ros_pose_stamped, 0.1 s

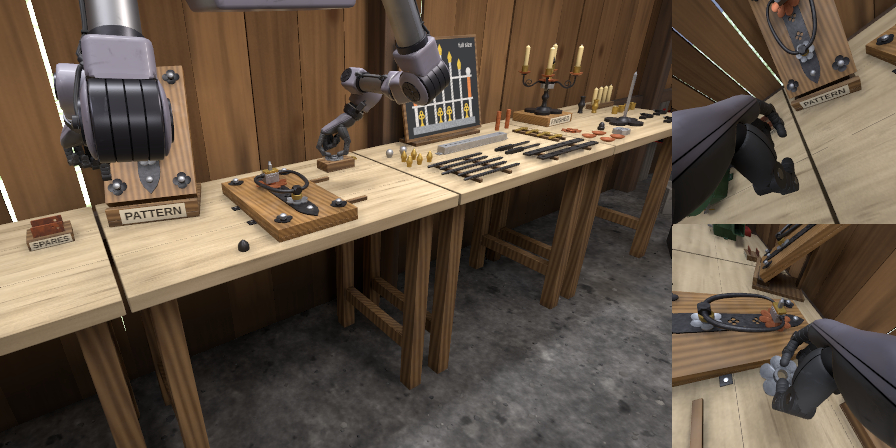R 376 -338 932, -20 14 -97, 64 77 -2, 9, tips 15 29 109, 22 60 110, 5 45 63, -12 43 56, -28 39 51. L 245 299 1032, 0 0 -100, -99 -10 0, 18, tips 16 -23 109, 23 -69 110, 5 -43 74, -11 -40 66, -27 -38 59. Base. Camera -744 327 1323, 78 -46 -43, -52 -85 -3
right_pose: {position: {x: 0.3763, y: -0.3379, z: 0.9321}, orientation: {x: -0.339, y: -0.932, z: -0.031, w: 0.120}}
right_gripper: {position: 0.0088}
right_thumb: {thumb_x: 0.0148, thumb_y: 0.0287, thumb_z: 0.1087}
right_index: {index_x: 0.0220, index_y: 0.0599, index_z: 0.1099}
right_middle: {middle_x: 0.0050, middle_y: 0.0450, middle_z: 0.0628}
right_ring: {ring_x: -0.0118, ring_y: 0.0431, ring_z: 0.0556}
right_little: {little_x: -0.0276, little_y: 0.0393, little_z: 0.0509}
left_pose: {position: {x: 0.2451, y: 0.2986, z: 1.0325}, orientation: {x: -0.743, y: 0.669, z: 0.001, w: 0.000}}
left_gripper: {position: 0.0178}
left_thumb: {thumb_x: 0.0159, thumb_y: -0.0233, thumb_z: 0.1086}
left_index: {index_x: 0.0229, index_y: -0.0687, index_z: 0.1098}
left_middle: {middle_x: 0.0050, middle_y: -0.0435, middle_z: 0.0740}
left_ring: {ring_x: -0.0113, ring_y: -0.0397, ring_z: 0.0656}
left_little: {little_x: -0.0271, little_y: -0.0377, little_z: 0.0590}
base: {forward: 0.0000, left: 0.0000, turn_left: 0.000}

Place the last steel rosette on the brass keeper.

right_pose: {position: {x: 0.3956, y: -0.2886, z: 0.9449}, orientation: {x: -0.332, y: -0.935, z: -0.032, w: 0.121}}
right_gripper: {position: 0.0000}
right_thumb: {thumb_x: 0.0166, thumb_y: 0.0411, thumb_z: 0.1035}
right_index: {index_x: 0.0211, index_y: 0.0485, index_z: 0.1036}
right_middle: {middle_x: 0.0050, middle_y: 0.0448, middle_z: 0.0632}
right_ring: {ring_x: -0.0116, ring_y: 0.0425, ring_z: 0.0558}
right_little: {little_x: -0.0273, little_y: 0.0394, little_z: 0.0508}
left_pose: {position: {x: 0.2452, y: 0.2987, z: 1.0326}, orientation: {x: -0.743, y: 0.670, z: 0.000, w: 0.000}}
left_thumb: {thumb_x: 0.0160, thumb_y: -0.0233, thumb_z: 0.1086}
left_index: {index_x: 0.0234, index_y: -0.0687, index_z: 0.1098}
left_middle: {middle_x: 0.0050, middle_y: -0.0439, middle_z: 0.0736}
left_ring: {ring_x: -0.0115, ring_y: -0.0397, ring_z: 0.0657}
left_little: {little_x: -0.0274, little_y: -0.0379, little_z: 0.0589}
base: {forward: -0.0001, left: -0.0001, turn_left: 0.000}
